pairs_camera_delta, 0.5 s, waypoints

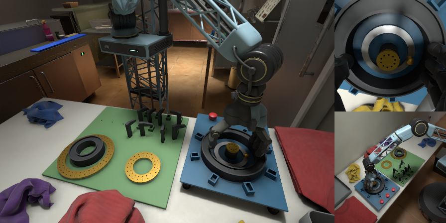R 229 110 552, 4 80 60, 100 -1 -6, 126, tips 0 -76 176, 30 71 179, 0 73 179, -30 70 179. Camera 533, -3 -80 -60

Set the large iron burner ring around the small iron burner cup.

position x=+0 y=+2 z=+2 rotation rx=+0.1 ry=+0.0 rz=-0.1 grip=+8 thumb thumb_x=+0 thumb_y=-4 thumb_z=-1 index index_x=+0 index_y=+7 index_z=+0 middle middle_x=+0 middle_y=+5 middle_z=-1 ring ring_x=+0 ring_y=+8 ring_z=+0
